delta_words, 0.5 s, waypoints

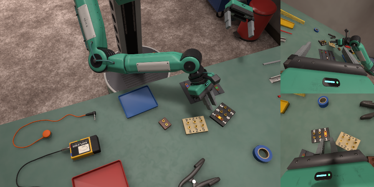R 257 721 366, 46 75 -47, -71 -1 -71, 19. L 390 595 647, -12 20 -97, -91 -40 3, 110. Camera 1646, -3 86 51, 100 4 0

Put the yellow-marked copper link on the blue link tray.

R right 17 down 15 near 8 tipaway 1 cw 1 tipleft 1 L right 0 tipaway 0
